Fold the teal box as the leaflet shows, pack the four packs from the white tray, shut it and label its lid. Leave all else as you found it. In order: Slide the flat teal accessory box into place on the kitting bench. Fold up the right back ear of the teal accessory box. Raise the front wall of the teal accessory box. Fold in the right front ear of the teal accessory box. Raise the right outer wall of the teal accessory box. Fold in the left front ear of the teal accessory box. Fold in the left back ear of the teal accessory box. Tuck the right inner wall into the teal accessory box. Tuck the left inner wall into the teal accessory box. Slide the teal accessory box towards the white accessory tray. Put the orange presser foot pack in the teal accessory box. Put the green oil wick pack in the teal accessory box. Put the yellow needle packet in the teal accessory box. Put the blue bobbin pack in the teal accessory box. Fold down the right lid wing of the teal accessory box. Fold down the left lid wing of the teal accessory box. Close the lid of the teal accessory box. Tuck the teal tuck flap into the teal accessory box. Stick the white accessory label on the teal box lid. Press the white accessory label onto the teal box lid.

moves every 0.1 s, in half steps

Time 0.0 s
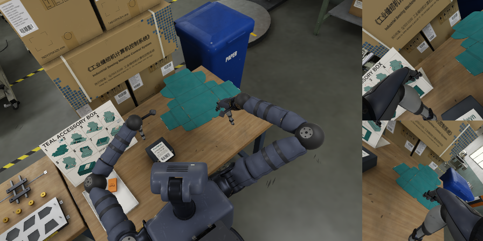C552 R521762451500600500445500584096t515488623i521606624m504606625r487607622l472604602e585699371 L406767444500600500555500416096t515512623i521394624m504394625r487393622l472396602e373744362

hold
B500500502
B500500507
B500500515
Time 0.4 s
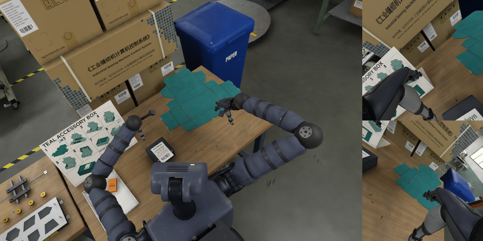C552 R519762452500600500444500583096t515488623i521606624m504606625r487607622l472604602e585699372 L405767443500600500556500417096t515512623i521394624m504394625r487393622l472396602e372744361

B500500522
R497500499 L497500499 B500500529
B500500536
L497500499 B500500543
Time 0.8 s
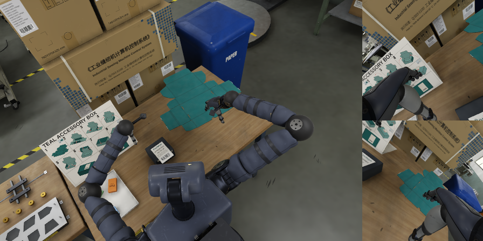C552 R505762455500600500437500577096t515488623i521606624m504606625r487607622l472604602e579699381 L393767435500600500563500423096t515512623i521394624m504394625r487393622l472396602e369744352

R497498499 B500500548
B500500553
L499500498 B500500559
B500500565
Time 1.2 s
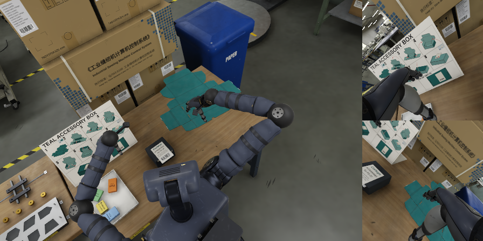C552 R481762458500600500425500566096t515488623i521606624m504606625r487607622l472604602e567699396 L373767419500600500575500434096t515512623i521394624m504394625r487393622l472396602e363744334

R498500501 B500500569
L499500498 B500500572
L499500498 B500500576
B500500579
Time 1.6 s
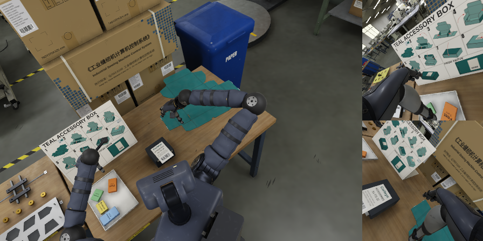C552 R448762455500600500412500547096t515488623i521606624m504606625r487607622l472604602e546699414 L351767392500600500588500453096t515512623i521394624m504394625r487393622l472396602e361744308

B500500581
B500500582
B500500584
B500500584
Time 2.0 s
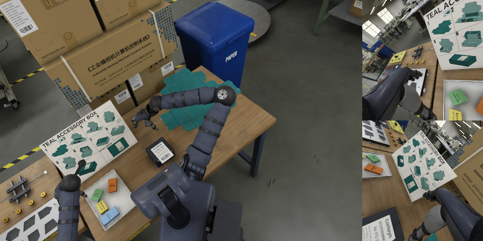C552 R413762442500600500403500524096t515488623i521606624m504606625r487607622l472604602e519699427 L335767358500600500597500476096t515512623i521394624m504394625r487393622l472396602e366744279

B500500584
B500500583
B500500582
B500500580
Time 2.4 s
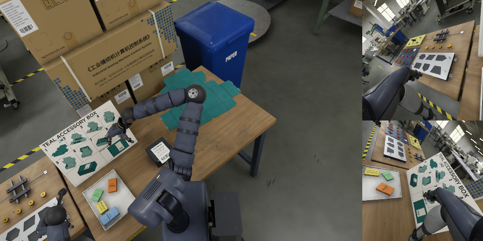C552 R382762422500600500400500499096t515488623i521606624m504606625r487607622l472604602e488699434 L328767321500600500600500501096t515512623i521394624m504394625r487393622l472396602e377744252

B500500577
B500500573
B500500569
B500500565
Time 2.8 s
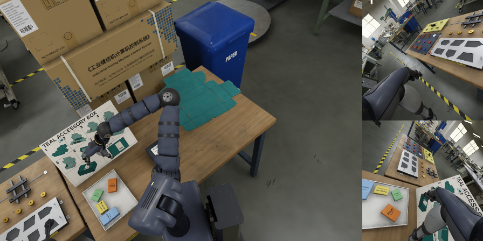C552 R361762398500600500403500477096t515488623i521606624m504606625r487607622l472604602e461699433 L329767288500600500597500523096t515512623i521394624m504394625r487393622l472396602e393744231

B500500560
B500500555
B500500549
R503500501 B500500543
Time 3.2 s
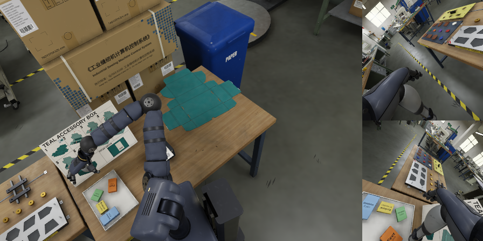C552 R348762378500600500408500462096t515488623i521606624m504606625r487607622l472604602e440699428 L335767264500600500592500538096t515512623i521394624m504394625r487393622l472396602e408744217

L501498502 B500500537
B500500530
B500500523
R501500502 L499500503 B500500515
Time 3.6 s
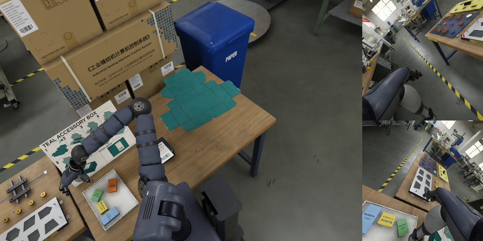C552 R343762367500600500411500454096t515488623i521606624m504606625r487607622l472604602e430699424 L340767252500600500589500546096t515512623i521394624m504394625r487393622l472396602e417744211

R500500504 B500500508
B499500503
B495500500
R502498499 B488500499
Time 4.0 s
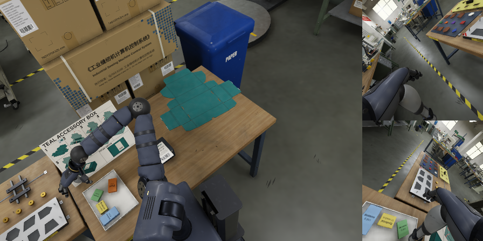C552 R344763367500600500412500453096t515488623i521606624m504606625r487607622l472604602e429699423 L341767252500600500588500547096t515512623i521394624m504394625r487393622l472396602e419744211

B481500499
B475500499
B469500499
B463500499
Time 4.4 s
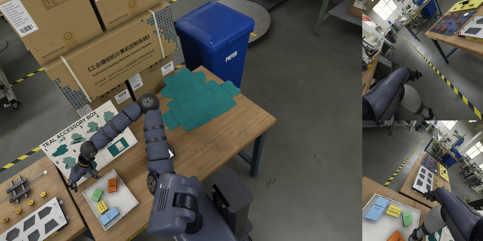C552 R354762372500600500412500453096t515488623i521606624m504606625r487607622l472604602e438699428 L351767258500600500589500547096t515512623i521394624m504394625r487393622l472396602e428744216

B457500499
B452500499
B447500499
B443500499
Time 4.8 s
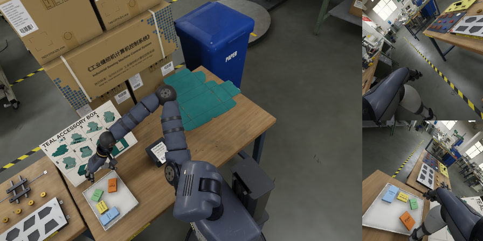C552 R374762383500600500411500454096t515488623i521606624m504606625r487607622l472604602e457699438 L371767268500600500589500546096t515512623i521394624m504394625r487393622l472396602e446744226

B439500499
B435500498
B432500498
B430500498
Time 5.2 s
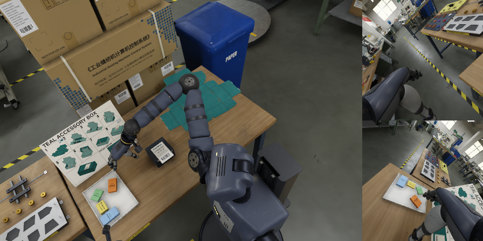C552 R400762397500600500411500454096t515488623i521606624m504606625r487607622l472604602e482699451 L396767282500600500589500546096t515512623i521394624m504394625r487393622l472396602e471744239

B429500499
L500500500 B428500498
B428500498
B427500498
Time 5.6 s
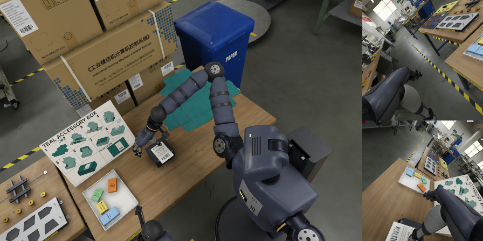C552 R428762412500600500411500454096t515488623i521606624m504606625r487607622l472604602e511699466 L424767297500600500589500546096t515512623i521394624m504394625r487393622l472396602e498744253

B428500499
B430500499
B432500498
B434500498
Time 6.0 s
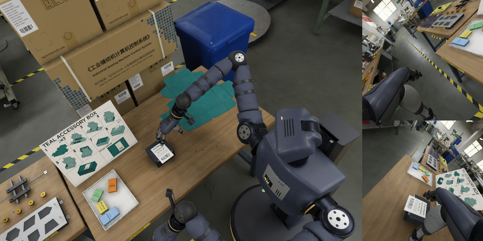C552 R455762426500600500411500455096t515488623i521606624m504606625r487607622l472604602e538699480 L451767312500600500589500545096t515512623i521394624m504394625r487393622l472396602e525744268

B437500498
B441500499
B445500499
B449500499
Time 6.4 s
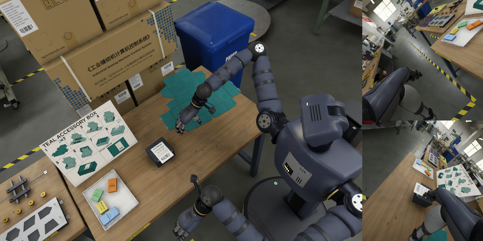C552 R478762438500600500411500455096t515488623i521606624m504606625r487607622l472604602e562699492 L473767324500600500589500545096t515512623i521394624m504394625r487393622l472396602e548744280

B454500499
B460500499
B466500499
B472500499
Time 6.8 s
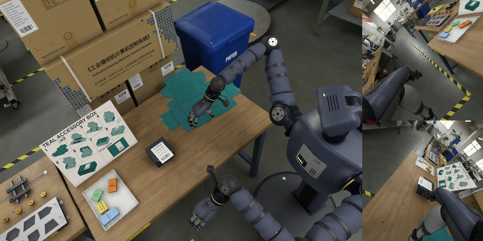C552 R494762446500600500410500455096t515488623i521606624m504606625r487607622l472604602e579699500 L488767332500600500590500545096t515512623i521394624m504394625r487393622l472396602e564744288

B479500500
B485500500
B491500500
B497500499
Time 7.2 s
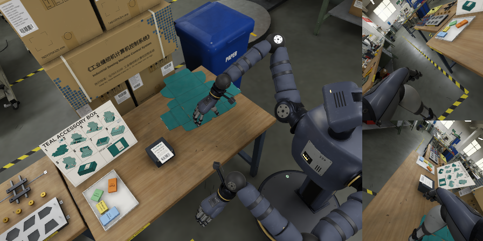C552 R499762449500600500410500456096t515488623i521606624m504606625r487607622l472604602e585699503 L493767334500600500590500544096t515512623i521394624m504394625r487393622l472396602e570744291

B500500495
B501500488
B500500479
R502500503 L502498503 B500500471
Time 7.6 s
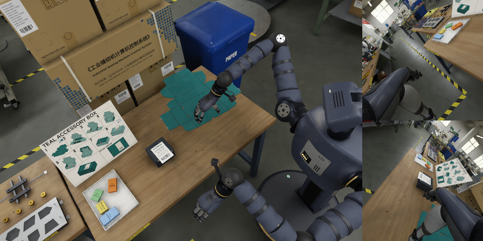C552 R501762454500600500409500460096t515488623i521606624m504606625r487607622l472604602e589699505 L490767340500600500591500540096t515512623i521394624m504394625r487393622l472396602e567744293

B500500464
R501500502 L499500503 B500500458
B500500451
B500500445
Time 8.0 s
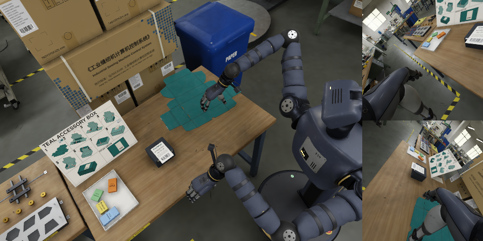C552 R511762472500600500404500472096t515488623i521606624m504606625r487607622l472604602e604699510 L485767360500600500596500528096t515512623i521394624m504394625r487393622l472396602e555744303

B500500440
L501498502 B500500435
R503500501 B500500430
B500500426
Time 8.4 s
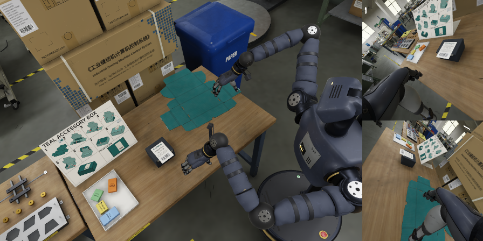C552 R530762495500600500400500492096t515488623i521606624m504606625r487607622l472604602e628699513 L482767391500600500600500508096t515512623i521394624m504394625r487393622l472396602e540744320

L501500502 B500500423
R501498502 B500500420
B500500418
B500500416
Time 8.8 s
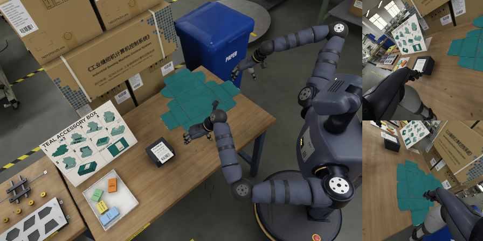C552 R559762517500600500401500517096t515488623i521606624m504606625r487607622l472604602e658699510 L486767428500600500599500483096t515512623i521394624m504394625r487393622l472396602e525744344

B500500416
B500500416
B500500417
B500500419
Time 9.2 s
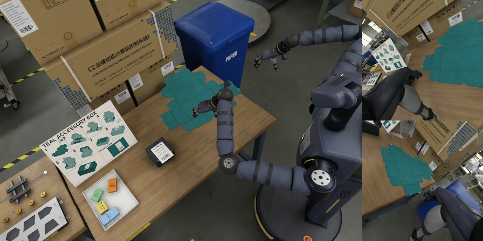C552 R593762531500600500409500541096t515488623i521606624m504606625r487607622l472604602e687699500 L501767463500600500591500459096t515512623i521394624m504394625r487393622l472396602e517744373

B500500422
B500500424
B500500428
R499500498 B499500432
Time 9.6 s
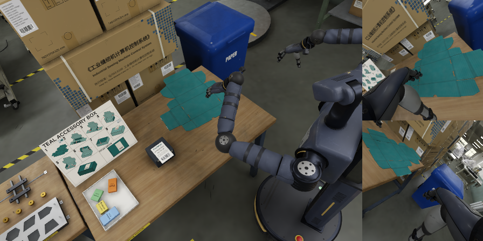C552 R626762537500600500420500560096t515488623i521606624m504606625r487607622l472604602e711699485 L520767491500600500580500440096t515512623i521394624m504394625r487393622l472396602e516744400

B499500437
B500500442
B501500448
L496500498 B500500455
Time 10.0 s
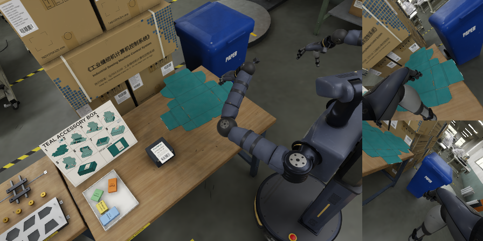C552 R651762536500600500432500573096t515488623i521606624m504606625r487607622l472604602e726699469 L539767509500600500568500427096t515512623i521394624m504394625r487393622l472396602e520744420

R497500499 B500500462
B500500469
B500500475
R498500501 B500500483
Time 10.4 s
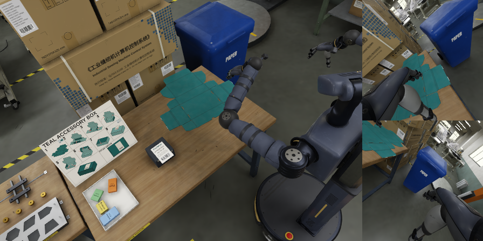C552 R664762533500600500439500579096t515488623i521606624m504606625r487607622l472604602e734699460 L550767516500600500561500421096t515512623i521394624m504394625r487393622l472396602e523744431

R497500502 L497500499 B500500491
hold
hold
R499498498 L499500498
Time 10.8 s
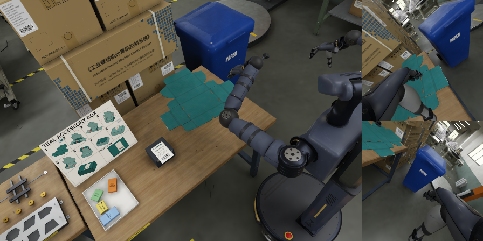C552 R664762533500600500439500579096t515488623i521606624m504606625r487607622l472604602e735699458 L551767517500600500561500421096t515512623i521394624m504394625r487393622l472396602e524744433

hold
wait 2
Lt514491502i501494498m500497500
Lt545465498i502482491m500486497r499494498l499499499
Lt559435481i504473484m500477494r498484493l497496498
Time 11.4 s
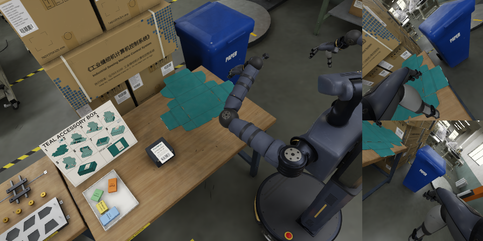C552 R664762533500600500439500579096t515488623i521606624m504606625r487607622l472604602e735699458 L551767517500600500561500421096t534501625i522388622m504389625r487392621l472396602e524744433

Lt540415461i505470477m500466485r496469483l493489492
Lt501419454i503481484m500472484r497476485l490481483
Lt480446468m500479484r497481484l492487488
Lt482475485
